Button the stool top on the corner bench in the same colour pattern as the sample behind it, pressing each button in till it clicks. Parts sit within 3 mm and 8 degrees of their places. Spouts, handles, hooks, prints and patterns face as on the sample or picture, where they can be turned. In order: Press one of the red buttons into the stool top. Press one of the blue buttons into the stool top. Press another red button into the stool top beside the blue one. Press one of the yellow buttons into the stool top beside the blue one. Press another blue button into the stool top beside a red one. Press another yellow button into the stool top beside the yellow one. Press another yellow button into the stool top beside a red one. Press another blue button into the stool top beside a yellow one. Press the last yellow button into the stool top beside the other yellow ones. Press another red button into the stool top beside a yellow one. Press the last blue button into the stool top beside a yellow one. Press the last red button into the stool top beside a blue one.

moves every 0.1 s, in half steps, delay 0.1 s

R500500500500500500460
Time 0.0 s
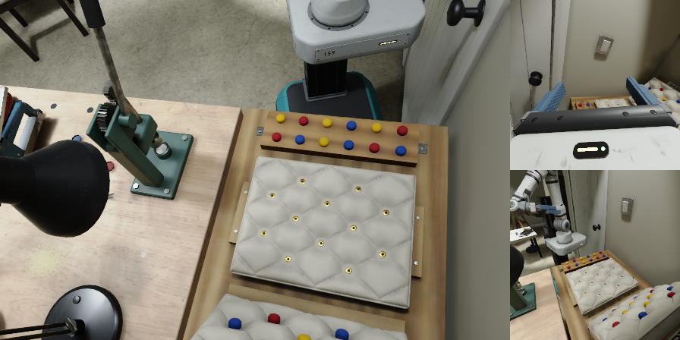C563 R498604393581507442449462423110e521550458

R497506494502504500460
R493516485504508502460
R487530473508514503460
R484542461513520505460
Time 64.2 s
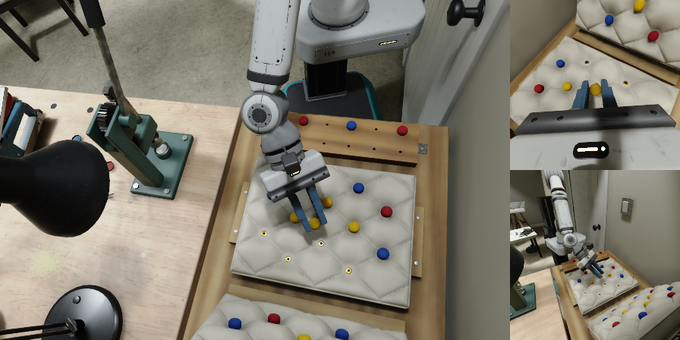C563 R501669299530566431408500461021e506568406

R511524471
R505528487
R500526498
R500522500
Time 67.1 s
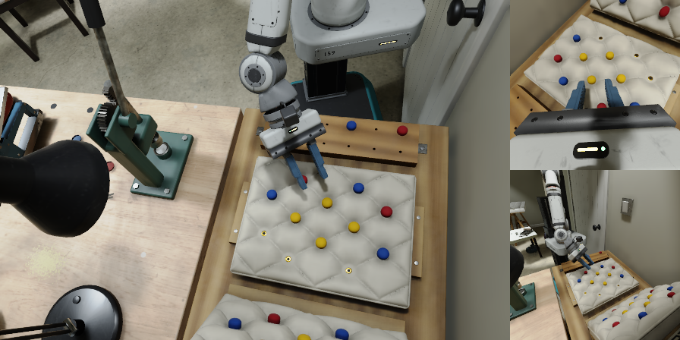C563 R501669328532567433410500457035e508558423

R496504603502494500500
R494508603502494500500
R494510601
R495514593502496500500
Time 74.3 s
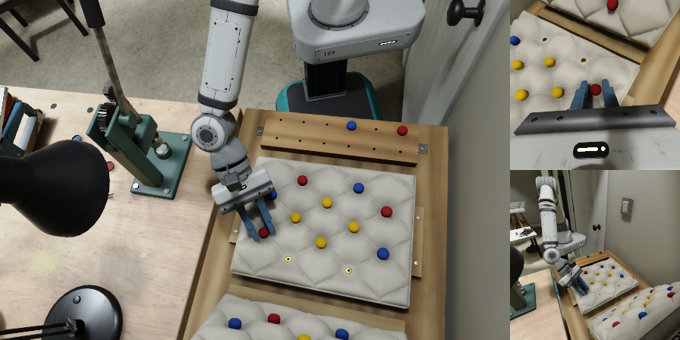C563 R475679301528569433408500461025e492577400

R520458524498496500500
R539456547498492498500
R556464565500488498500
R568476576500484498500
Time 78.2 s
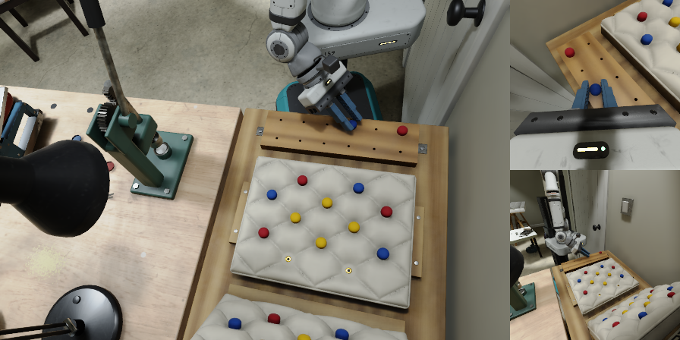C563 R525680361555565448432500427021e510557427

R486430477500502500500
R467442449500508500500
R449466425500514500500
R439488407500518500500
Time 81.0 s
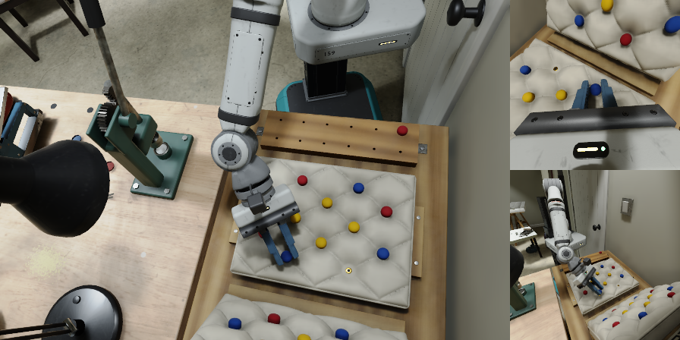C563 R486676287530565430408500460021e497580395

R500526500
R500528500
R500526500
R500520502
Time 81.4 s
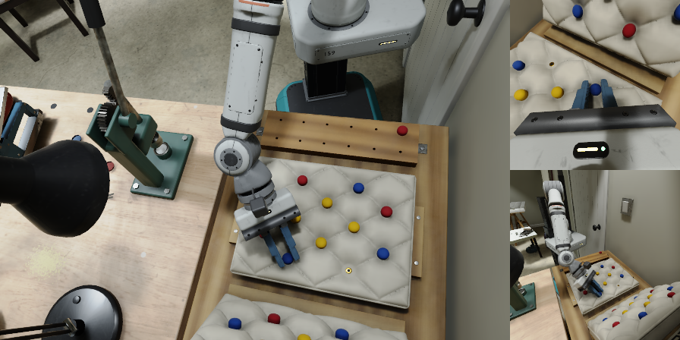C563 R486680287530564430408500460021e496582393

hold
hold
R500510500
R500502500504502502510
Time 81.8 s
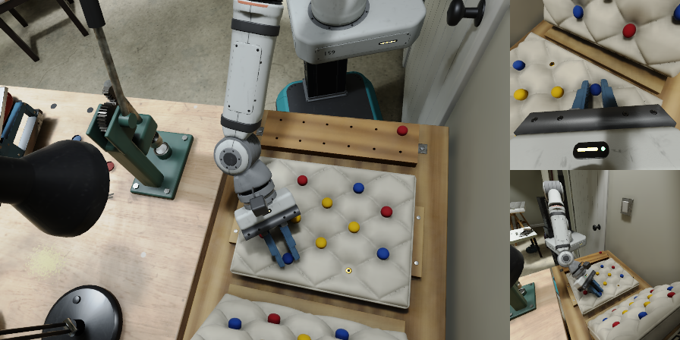C563 R486680287531564429408500460021e496582393

R500500500504502502505
hold
R500498500
R500496500
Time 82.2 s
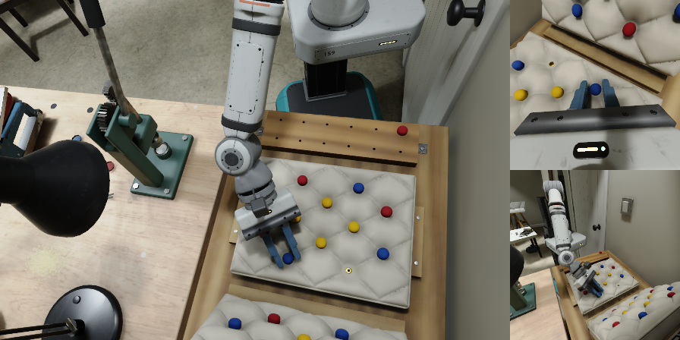C563 R486680287530565430408500461026e497582393

R502482502
R507468507500498500509
R525458526
R547458548500496500500
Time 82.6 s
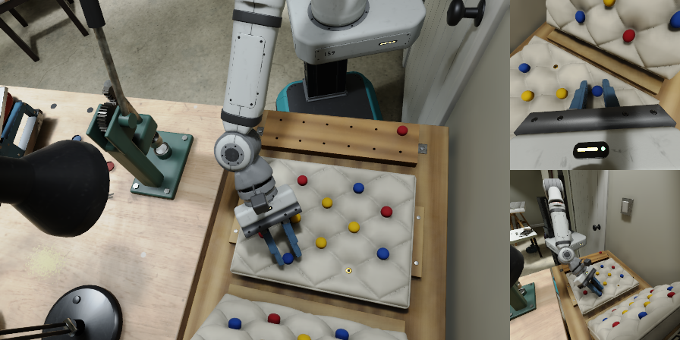C563 R488674289530565431408500460031e499578396

R565466566500490500500
R576478577500486500500
R578488579500484498500
R580490581500482498500
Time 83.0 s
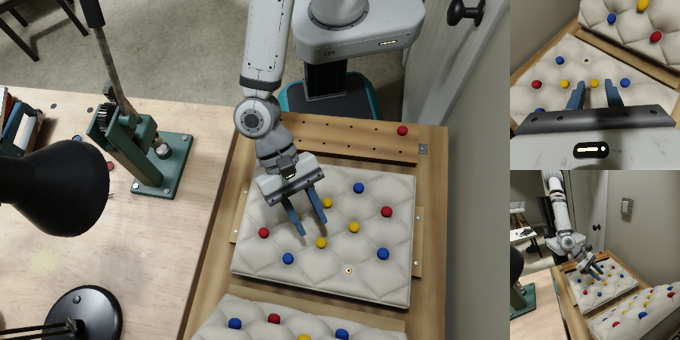C563 R503669304536565433412500453035e506567407

R580494581500482500500
R580498581500484500500
R580500583500484500500
R580502583502484498500
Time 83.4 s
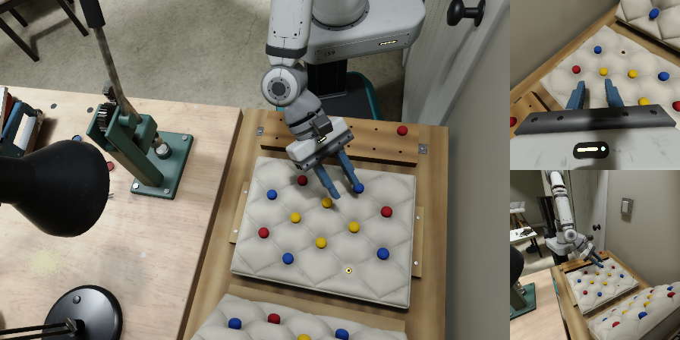C563 R520668321543565437418499443035e512561416

R578502581502482498500
R578504581500482498500
R578506581500484500500
R578510581500484500500
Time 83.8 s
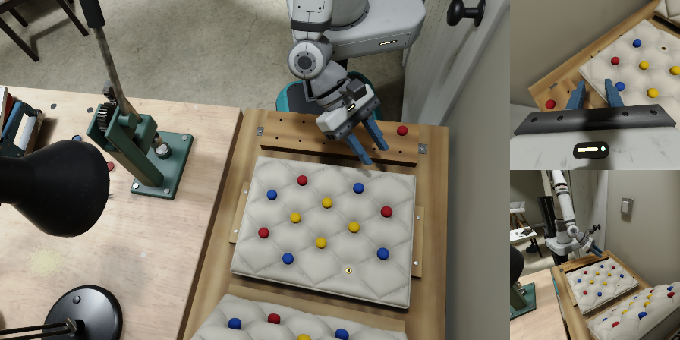C563 R536669339551565443425500434035e518556425

R574514577500484500500
R567518570500486498500
R549520552
R531520533502496500500
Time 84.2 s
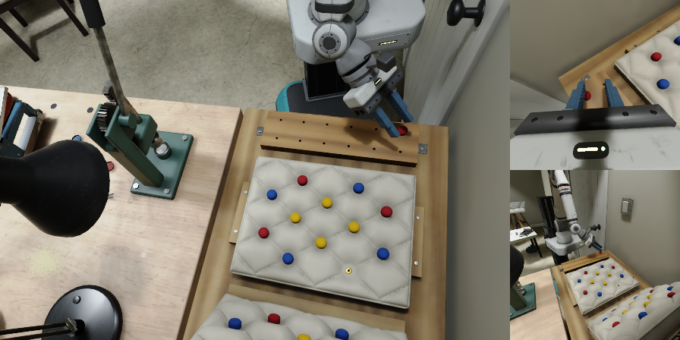C563 R549672352555564447431500427035e522555429

R515514515
hold
hold
hold
R500510500
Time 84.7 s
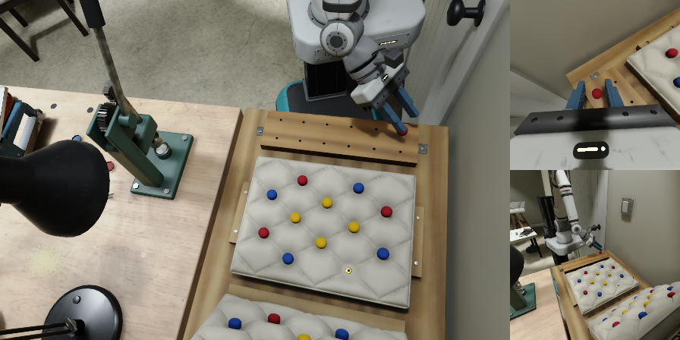C563 R552675355556565448432500427035e523555428

R500520500
R500526500
R500526500
R500522500
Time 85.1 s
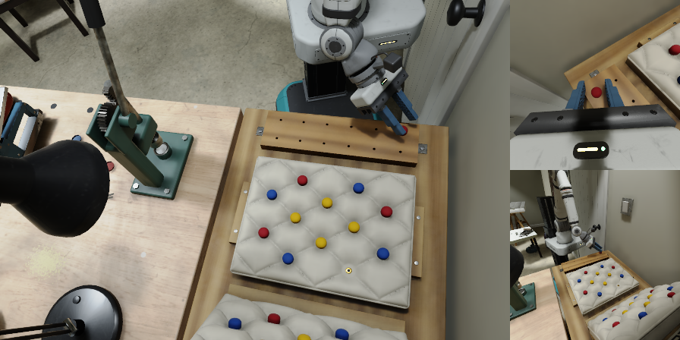C563 R552679355556565448432500427035e522557422

R500516500
hold
hold
hold
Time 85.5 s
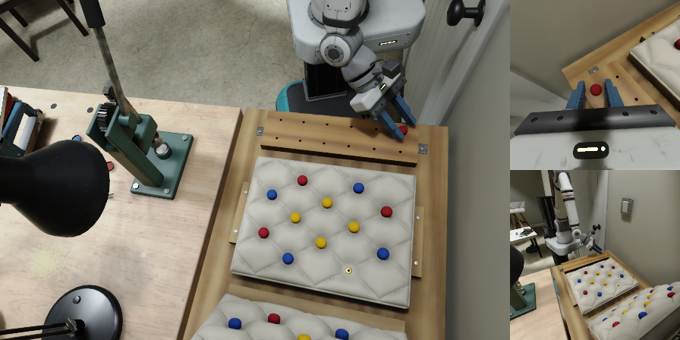C563 R552682355556565448432500427035e522558420

R500500500500500500466
hold
hold
hold
hold
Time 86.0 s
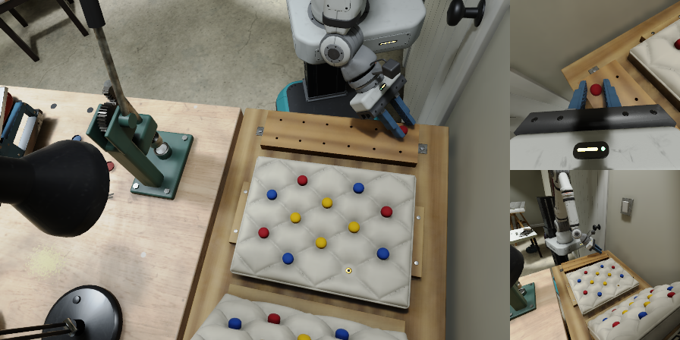C563 R552682355556565448432500427024e522558420

hold
R500492500
R500476500
R498454496
